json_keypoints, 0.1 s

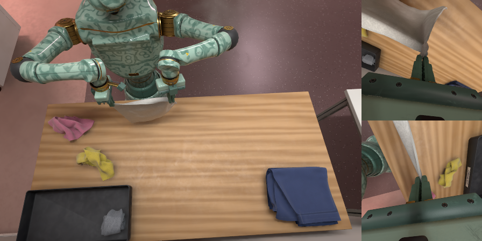R 458 -53 306, 13 0 -99, 99 -4 13, 2. L 468 210 305, 23 -3 -97, -21 97 -9, 3. Base. Camera 882 211 1108, -36 3 -93, 10 99 0
{"right": {"points": [442.1, -52.7, 424.9, 446.4, -52.1, 304.5, 468.6, -53.1, 307.4]}, "left": {"points": [439.9, 213.8, 421.5, 465.2, 220.7, 303.9, 470.1, 198.6, 305.8]}, "base": [0.0, 0.0, 0.000]}

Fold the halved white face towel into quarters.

{"right": {"points": [434.3, -51.4, 442.8, 436.0, -51.6, 322.4, 456.9, -52.7, 324.5]}, "left": {"points": [433.3, 214.2, 440.0, 456.0, 220.9, 322.0, 457.5, 201.0, 322.8]}, "base": [0.1, 0.1, 0.000]}
